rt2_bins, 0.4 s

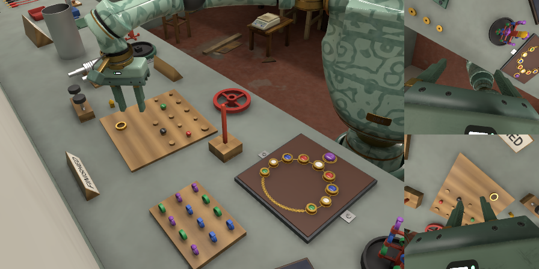R 528 -498 979, 0 1 -100, 44 -90 -1, 38. L 457 242 1087, 0 0 -100, 0 -100 0, 110. Base. Camera 944 49 1450, -58 -47 -66, -57 82 -8

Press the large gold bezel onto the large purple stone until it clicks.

0 122 73 91 128 127 135 166 128 128 128 128 128 128 0 128 128 128
